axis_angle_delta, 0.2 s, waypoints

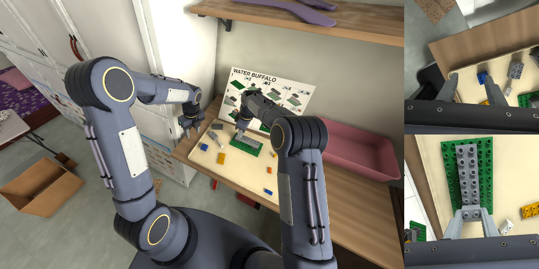R 591 29 901, 1 1 -100, -99 16 -1, 31. L 464 244 951, 0 0 -100, 86 -52 0, 47. Base. Camera 44 29 1519, 59 23 -78, 37 -93 0

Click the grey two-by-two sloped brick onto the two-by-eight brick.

right position: -0.1 0.0 -1.0; rotation: -0.46 0.88 0.12 0.3; gripper: 2.1
left position: 0.0 0.0 0.0
base: 0.0 0.0 0.0
